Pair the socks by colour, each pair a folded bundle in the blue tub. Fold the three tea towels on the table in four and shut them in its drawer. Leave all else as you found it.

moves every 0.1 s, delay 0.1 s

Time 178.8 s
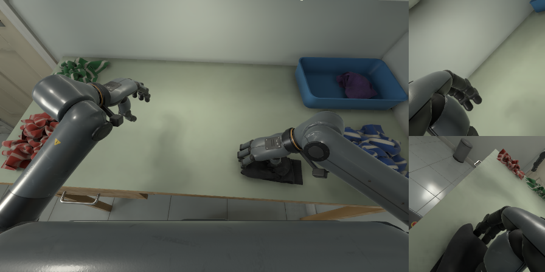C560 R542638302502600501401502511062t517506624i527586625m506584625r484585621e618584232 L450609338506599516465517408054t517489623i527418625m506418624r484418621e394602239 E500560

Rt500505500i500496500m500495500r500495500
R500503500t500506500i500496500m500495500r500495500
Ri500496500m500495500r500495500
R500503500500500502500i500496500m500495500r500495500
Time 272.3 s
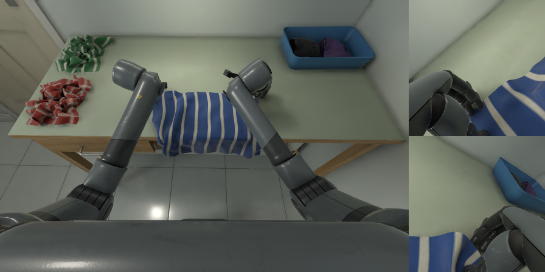C560 R548639372500600500559500581031t517523624i526571625m506571625r485571621e565613271 L452638376500600501500501400032t517477623i526429625m506429625r485429621e432614268 E500560

R500502500t499506500i499494500m500494500r500496500 Lt500495500i499505500m500505500r501506500
hold
Rt500506500i499494500m500494500r500496500 Li499506500m500506500r501506500
Rt500507499i499493499m500494499r500496500 Lt500496500i499507499m500506499r501506500
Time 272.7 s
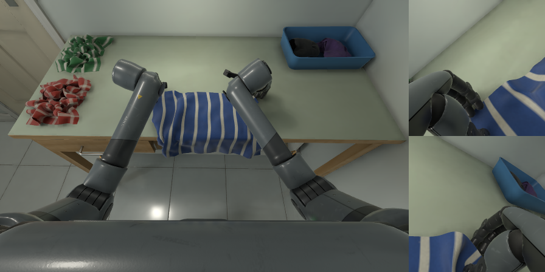C560 R548639372500600500558500581023t517525624i525565625m506565625r486567621e565613271 L452637376500600501500501400025t517473623i526430625m506434625r486435621e432614268 E500560

Rt500503499i499494500m500494500r500496500 Lt500497500i500503499m500506500r501506500
Ri499494500m500495500r500496500 Lt500497500m500505500r501506499
Ri500495500m500495500r500496500 Lt500496500m500505500r501506499
Ri499494500m500495500r500496500 Lt500496500m500505500r501506500
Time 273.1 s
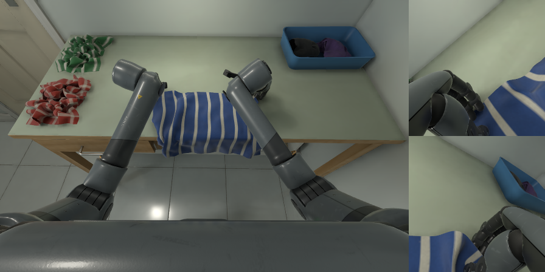C560 R548639372500600500558500581016t517526624i524558625m506559625r486563621e565613271 L452638376500600501500501400018t517470623i525432625m506439625r486441621e432614268 E500560

Ri499494500m500495500r500496500 Lt500496500m500506500
Ri499494500m500495500r500496500 Lt500495500m500506500r500505500
Ri499493499m500494500r500496500 Lt500495500m500501499r501506500
Rm500494500r500496500 L500503499t500495500r501506500
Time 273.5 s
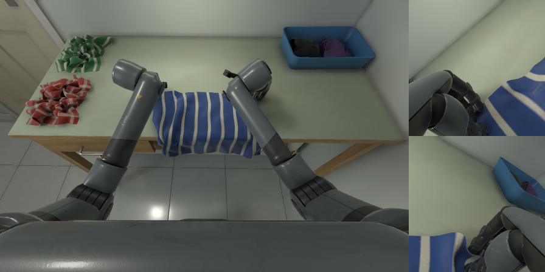C560 R548639372500600500558500581010t517526624i524552625m506553625r486558621e565613271 L452637376500600501500501400012t517466624i525433625m506443626r487448621e432614268 E500560

Rt500505499i500498499m500499499r501494500 Lt500494500i500499500
Rt501516497i499493498m500498498r501491500 Lt500494500
Rt502526492i499488495m500495497 Lt500493499
Rt503529489i499485493m500493496 Lt500492499
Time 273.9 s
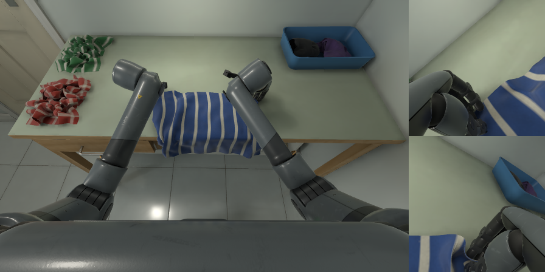C560 R548639372500600500558500581000t517532623i523546623m506549624r487551621e565613271 L452638376500600500500500400009t516462625i525432625m506442624r487453621e432614268 E500560

Rt503526490m500493497 Lt501492499r500498500
Rt504526490i499486493m500493497 Lt502486495i499506499m500503499r499490500
Rt504527489m500492497 Lt503476489i499513496m500507497r499491500
Lt504473486i499517495m500509496
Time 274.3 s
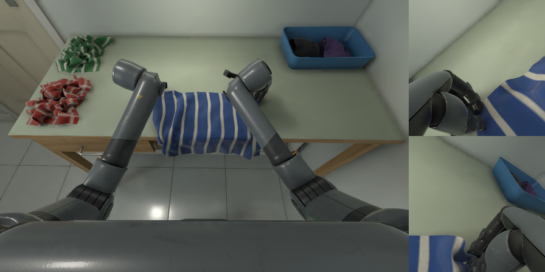C560 R548639372500600500558500581000t516534623i523546623m506548624r487548621e565613271 L452638376500600500500500400000t517452622i525433624m506444624r487447621e432614268 E500560

R500502501t504527489m500491496 Lt503481490m500508497
Li499510497
Lm500507497
Rt504528489
Lt499508504i500499501m500502500r500504500
Li500501501m500504501r501506500
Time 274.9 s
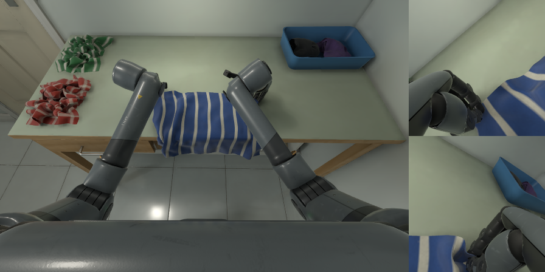C560 R548639372500600500558500581000t516534623i523546623m506548624r487548621e565613271 L452638376500600500500500400000t518446620i525438623m506445624r487443621e432614268 E500560

Rt504528488 L500501501t499509504i499505501m500499501r500501500
L500500501t500517502i500500501m500492500r499490500
L500499500500500500500t499521501i501493500m500487500r498482501
L500496499501500500500t500523500i501485499m500485499r498481500
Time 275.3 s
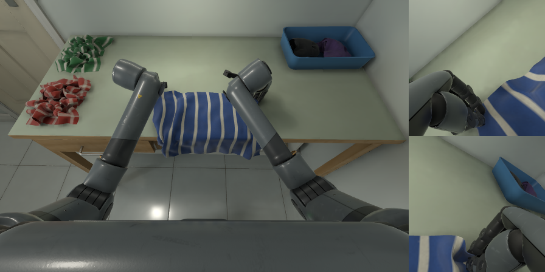C560 R548639372500600500558500581000t516534623i523546624m506548625r487548621e565613271 L452637376500600500500500400003t517459624i525439625m506441625r486441621e432614268 E500560

L500492499t499520500i501485500m500485500
L500492499502500500500i501491500m500490500r499493499
L500494499i500498500
L500497497502500500500r500498500
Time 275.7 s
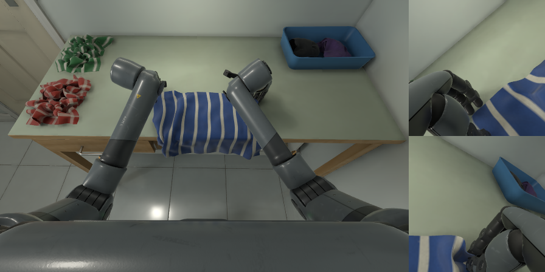C560 R548639372500600500558500581000t516535623i523546624m506548625r487548621e565613271 L452635375500600503500503400040t517481624i526424625m506425625r485425621e431615267 E500560

L501500496502500500500
L501501496
L501502497501500500500
L501502498
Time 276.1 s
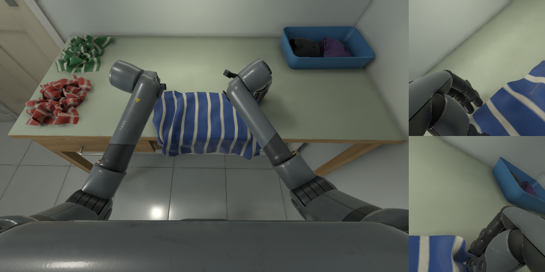C560 R548639372500600500558500581000t516534623i523546624m506548625r487548621e565613271 L452634373500600505500505400042t516483624i526424625m506424625r485424621e431616264 E500560

hold
hold
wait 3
L501502501
L501504501
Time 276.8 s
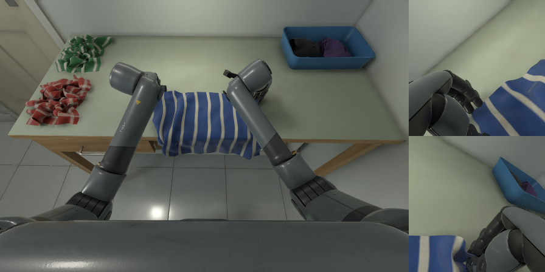C560 R548639372500600500558500581000t516535623i523546624m506548625r487548621e565613271 L452635373500600506500506400042t516483624i526424625m506424625r485424621e431616264 E500560

L502506501499500500500
L503508502
L503507502499500500500
L502505501
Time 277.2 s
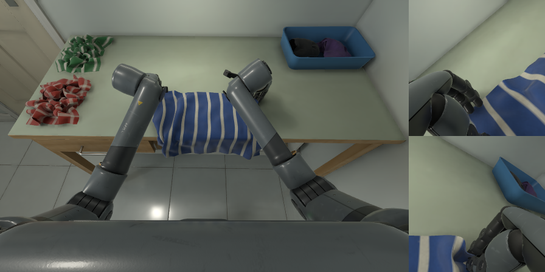C560 R548639372500600500558500581000t516534623i523546624m506548625r487548621e565613271 L453637373500600505500505400042t516483624i526424625m506424625r485424621e432616264 E500560

hold
hold
Lt502495500i500502500m500503500r500503500
Lt502493500i500504500m500505500r500505500
Li500504500m500505500r500505500
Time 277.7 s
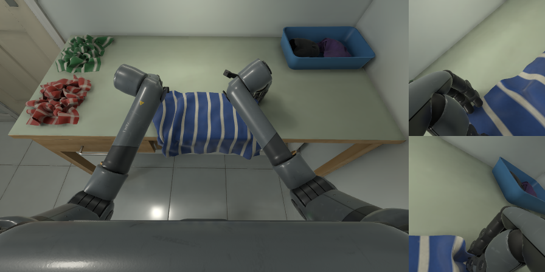C560 R548639372500600500558500581000t516535623i523546624m506548625r487548621e565613271 L454637373500600504500504400040t515482624i526425625m506426625r485425621e432616264 E500560

Li500504500m500505500r500505500
Lt501499499i500504500m500505500r500506500
Li500504500m500505500r500505500
Li500504500m500505500r500506500
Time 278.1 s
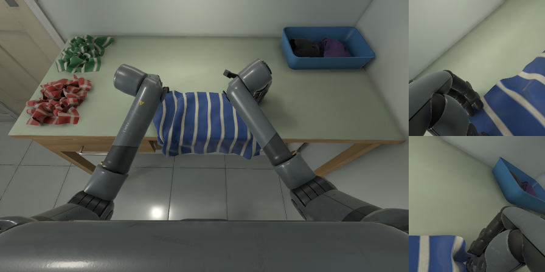C560 R548639372500600500558500581000t516535623i523546624m506548625r487548621e565613271 L454637373500600504500504400034t515481624i526430624m506432625r486432621e432616264 E500560

Li500504500m500505500r500506500
Li500504500m500505500r501506500
Li500504500m500505500r501506500
Li500504500m500505500r501506500
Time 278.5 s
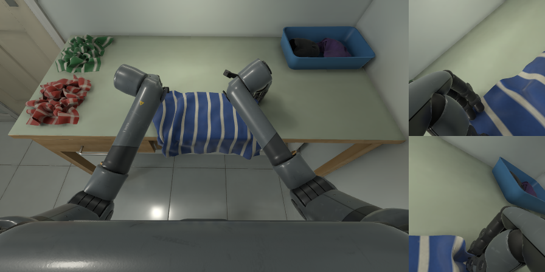C560 R548639372500600500558500581000t516534623i523546624m506548625r487548621e565613271 L454637373500600504500504400029t515482623i525435625m506438625r486440621e432616264 E500560

Lt502499500i500504500m500505500r501506500
Li500505500m500505500r501506500
Li500505500m500505500r501506500
Li500505500m500505500r501506499
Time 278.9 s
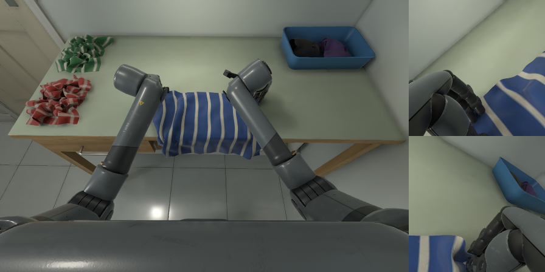C560 R548639372500600500558500581000t516534623i523546624m506548625r487548621e565613271 L454638373500600504500504400023t515482623i525440625m506444625r487447621e432616264 E500560

Li500505500m500506500
Li500505500m500506500
Li499505500
Li499506499r500501500
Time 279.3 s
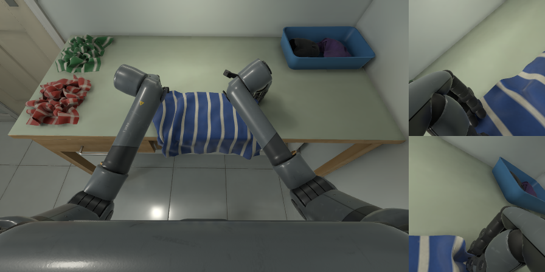C560 R548639372500600500558500581000t516534623i523546624m506548625r487548621e565613271 L454637373500600504500504400017t516482623i524447625m506451625r487452621e432616264 E500560

Li499506499m500502499
Lt501485499i500505498m500504498
Lt502474495i499510495m500507496
Lt503465490i499514493m500509495
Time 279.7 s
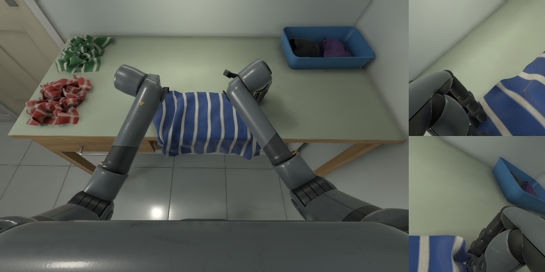C560 R548639372500600500558500581000t516534623i523546624m506548625r487548621e565613271 L454638373500600504500504400007t517477623i523454623m506454624r487453621e432616264 E500560

Li499512495
Lm500504498
Lt503480493i499513494
Lt504479492
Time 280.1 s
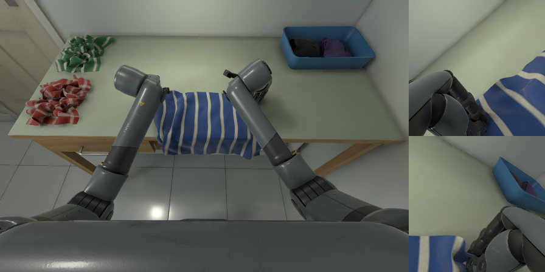C560 R548639372500600500558500581000t516534623i523546624m506548625r487548621e565613271 L454638373500600504500504400000t516465621i523456623m506457622r487453621e432616264 E500560

hold
hold
hold
Lt504478492
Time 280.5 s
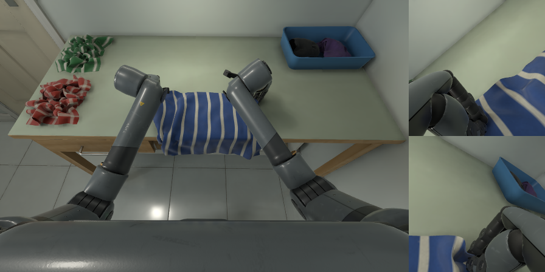C560 R548639372500600500558500581000t516534623i523546624m506548625r487548621e565613271 L454638373500600504500504400000t516464622i523456623m506457622r487453621e432616264 E500560

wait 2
L499498501
L499496501499500500500t503487495i500500499m500495500r499493502
L500494501t501506500i502483503m500478504r499484502
L500493501499500500500t501521502i503471503m500465504r498472502
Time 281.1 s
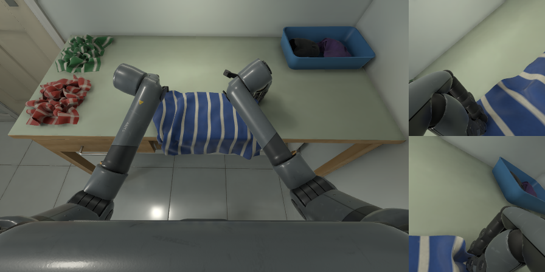C560 R548639372500600500558500581000t516534623i523546624m506548625r487548621e565613271 L453636373500600504500504400000t516462621i524451624m506450624r487446622e432616265 E500560

L500494501498500500500t500524502i502473501m500475501r498473500
L500497502498500500500i501485499m500489498r498484498
L500499503498500500500t500508500i501490499m500493498r499493498
L500500503
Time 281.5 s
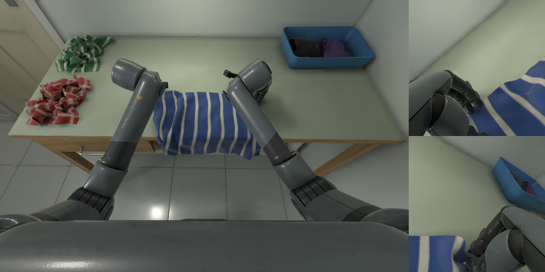C560 R548639372500600500558500581000t516534623i523546624m506548625r487548621e565613271 L453634374500600501500501400044t517485623i526425625m506425624r485421621e432615267 E500560

L500500503
hold
hold
L500501500
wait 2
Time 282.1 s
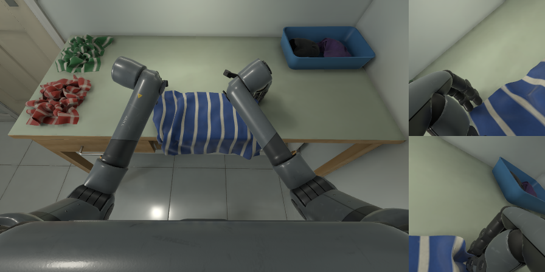C560 R548639372500600500558500581000t516534623i523546624m506548625r487548621e565613271 L453634374500600501500501400050t517487623i527421625m506420624r484420621e432615268 E500560

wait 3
L500502500499500500500
L500504500
L501506500
L501508499
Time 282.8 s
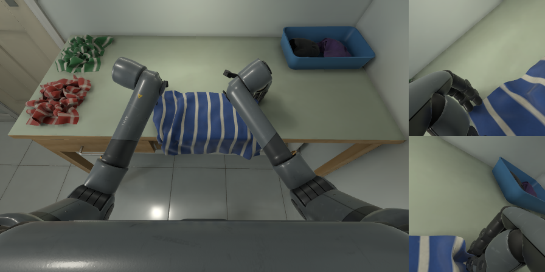C560 R548639372500600500558500581000t516534623i523546624m506548625r487548621e565613271 L453636374500600500500500400050t517487623i527421625m506420624r484420621e432615267 E500560

L501507499499500500500
L501505500
hold
hold
L500502497
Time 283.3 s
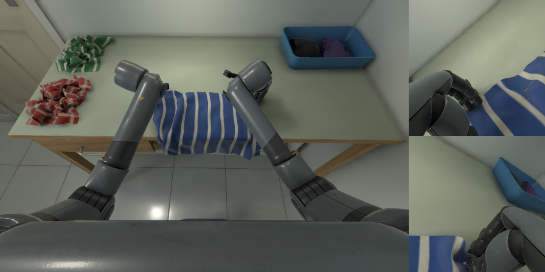C560 R548639372500600500558500581000t516534623i523546624m506548625r487548621e565613271 L453638374500600499501499400050t517487623i526421625m506420624r484420621e432615267 E500560

L500502495i500499500
L501502494
L501502494
L500502494
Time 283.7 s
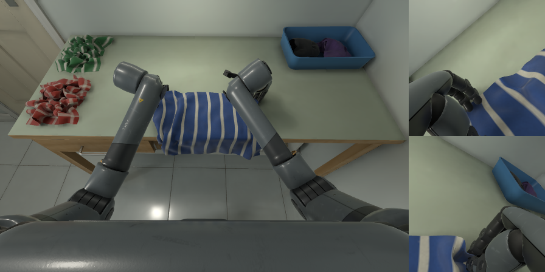C560 R548639372500600500558500581000t516534623i523546624m506548625r487548621e565613271 L454638372500600500501500400051t517487623i527418625m506420624r484420621e432616265 E500560

L500502494i500503499
L500502494m500501500
L500502494i500504500m500501501
L500502494
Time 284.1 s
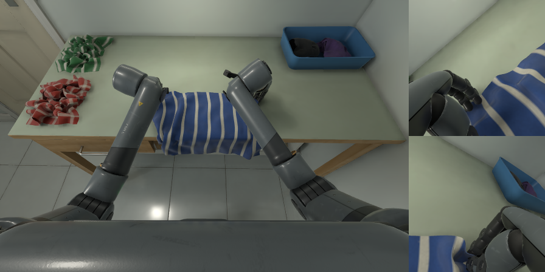C560 R548639372500600500558500581000t516534623i523546624m506548625r487548621e565613271 L454638369500600500500500400051t517487623i527420624m506418624r484420621e432616262 E500560

L500502494i500500501
L500503496i500499500m500505500
L500503498
Lm500506499
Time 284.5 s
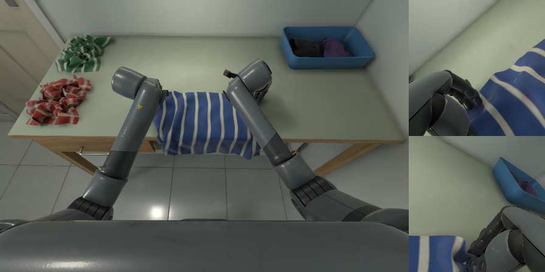C560 R548639372500600500558500581000t516534623i523546624m506548625r487548621e565613271 L454637367500600500500500400051t517487623i526421625m506416625r484420621e432617261 E500560

Lm500507499
Lt500497500i500503500m500503499r500503500
L500502499500500500500t500495500i500505500m500499500r500505500
L500502498501500500500
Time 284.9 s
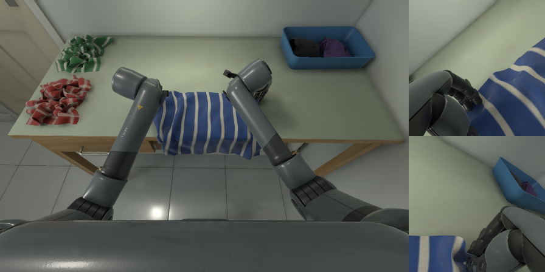C560 R548639372500600500558500581000t516534623i523546624m506548625r487548621e565613271 L454638367500600500500500400048t517485623i526422625m506419625r485421621e432617261 E500560

L500502497501500500500t500496500i500505500r500505500
L500502498501500500500t500496500i500505500r500505500
Lt500496500i500505500r500505500
Li500505500r500505500
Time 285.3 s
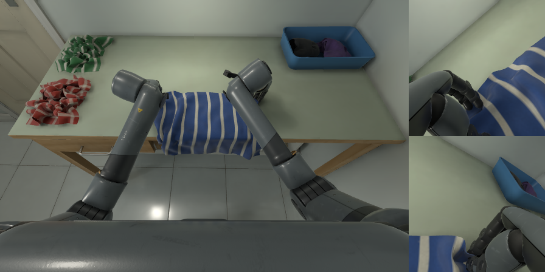C560 R548639372500600500558500581000t516534623i523546624m506548625r487548621e565613271 L454638366500600502500502400042t517481623i526428625m506417625r485428621e432617259 E500560

Lt500496500i500505500r500505500
Li500505500r500505500
Lt500496500i500505500r500505500
Lt500495500i500505500r500505500
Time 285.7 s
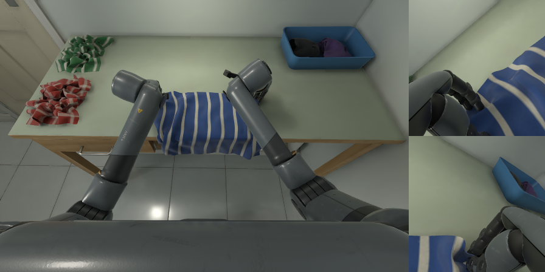C560 R548639372500600500558500581000t516534623i523546624m506548625r487548621e565613271 L454638366500600502500502400038t516480624i525434625m506417625r486434621e432617259 E500560

Lt501495500i500505500r500505500
Lt501494500i500505500r500505500
Lt501493500i500505500r500505500
Lt501498500i500505500r500505500
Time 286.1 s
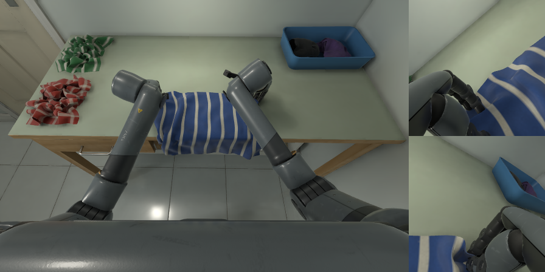C560 R548639372500600500558500581000t516534623i523546624m506548625r487548621e565613271 L454638366500600502500502400034t516479624i525440625m506417625r486440621e432617259 E500560

Li499505500r500505500
Li499506500r500506500
Li499506500r501506500
Li499506499r501506500
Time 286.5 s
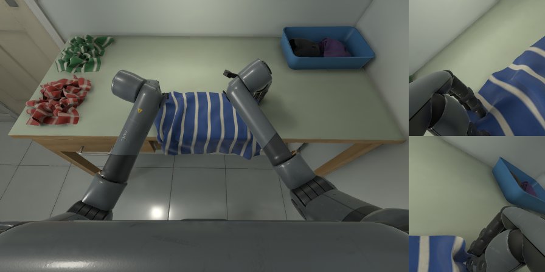C560 R548639372500600500558500581000t516534623i523546624m506548625r487548621e565613271 L454638366500600502500502400031t516479624i524446625m506418625r487446621e432617259 E500560

Lt501494499i500504499m500501500r500498500
Lt502482496i499507497m500505499r499490500
Lt503472492i499511494m500508498
Lt503470489i499514493m500509498r499494500
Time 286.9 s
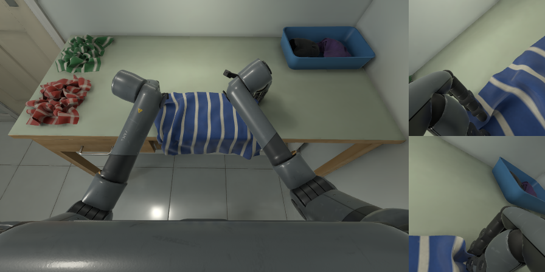C560 R548639372500600500558500581000t516534623i523546624m506548625r487548621e565613271 L454638366500600502500502400018t517470623i524452623m506420624r487443621e432617259 E500560

Li499514494m500507499r500499500
Lt503478492i499515494r500502500
Li499516493m500503500
Lt504478492i499517492m500503500r500503500
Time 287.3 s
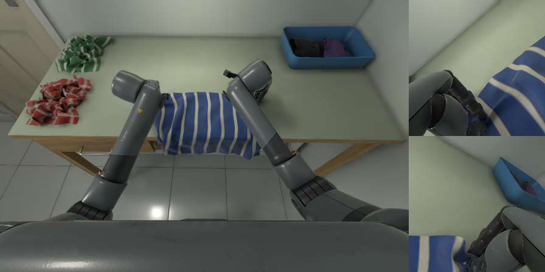C560 R548639372500600500558500581000t516534623i523546624m506548625r487548621e565613271 L454638366500600502500502400007t515463621i524451624m506428623r486441621e432617259 E500560

Lm500503500r500503500
Lt504477491m500503500r500503500
hold
Lt505478491m500502500r500502500
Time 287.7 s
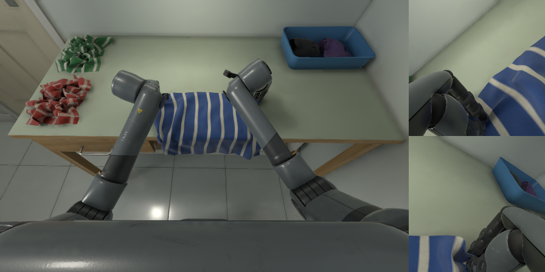C560 R548639372500600500558500581000t516534623i523546624m506548625r487548621e565613271 L454638366500600502500502400002t514460621i524450625m506432623r487445621e432617259 E500560

hold
Lt506479491r500502500
Lm500501499
L500501500t506484494i499513494m500499500r500498500
L500501499499500500500t504503500i501493501m500494501r499492500
L500501498498500500500t504522503i502476501m500488502r498480501
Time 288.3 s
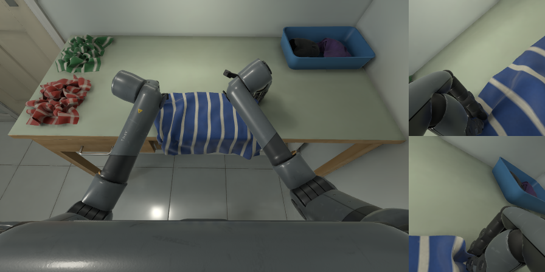C560 R548639372500600500558500581000t516534623i523546624m506548625r487548621e565613271 L454638366500600502500502400001t513459621i524449625m506433622r487445621e432618259 E500560

L500501498t503528503i503472500m500488502r498478500
L501501498499500500500t502526502i503470499
L501501499498500500500t500512500i502478498r499491499
L500501499i501485498m500498500
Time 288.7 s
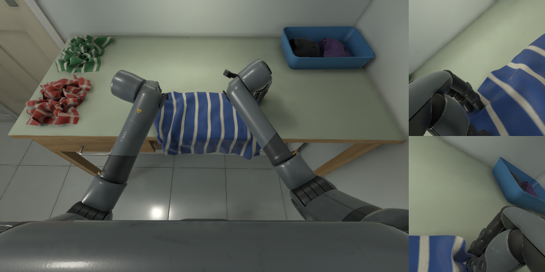C560 R548639372500600500558500581000t516534623i523546624m506548625r487548621e565613271 L454638364500600500500500400048t517485624i526421625m506421624r485423621e432618259 E500560

L500502498i500498499
L500502497i500505501r500499500
Lt500499500
L501502498i500505501
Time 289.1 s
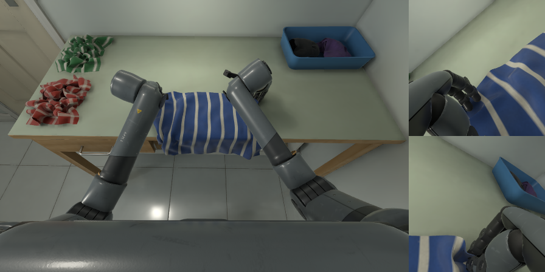C560 R548639372500600500558500581000t516534623i523546624m506548625r487548621e565613271 L454638363500600499500499400053t517487623i527417624m506418624r484420621e432618258 E500560

L501502497t500496500i500501501m500501500r500503500
L500502496t500492500i500503500m500503500
L500502497t500489499i500504500m500504500
L500502497t500492499m500505500r500502500
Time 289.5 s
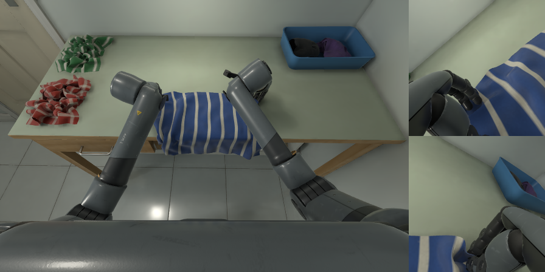C560 R548639372500600500558500581000t516534623i523546624m506548625r487548621e565613271 L454638362500600499500499400046t517482623i527420625m506417624r485423621e432618257 E500560

L500502497t500497500m500506500r500503500
L500502497r500504500
L500502497t500502501r500504500
L500502497i500501500m500504500r500503500
